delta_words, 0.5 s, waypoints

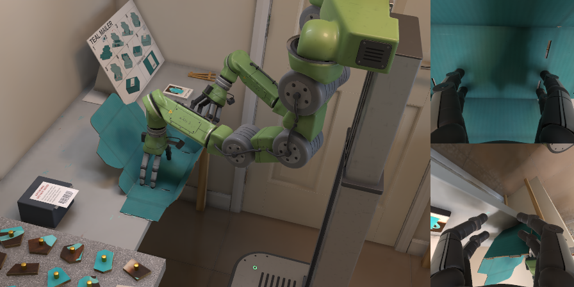R 20 1085 1547, -49 79 -37, 53 -6 -85, 50, tips 18 -33 147, 18 33 147, -18 37 148, -18 -33 147. L -110 1120 1313, 0 100 0, -27 0 -96, 126, tips 18 74 147, 18 -74 147, -18 -74 146, -18 74 146. Base. Camera 1135, 5 61 79, 100 -7 0

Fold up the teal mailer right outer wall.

R left 3 up 13 near 30 tipnear 17 cw 10 tipright 11 close 13t500507500i500492500m500492499r500507500 L right 4 down 12 near 3 tipaway 0 close 9t500497502i500502501m500504502r500498502 B500500500
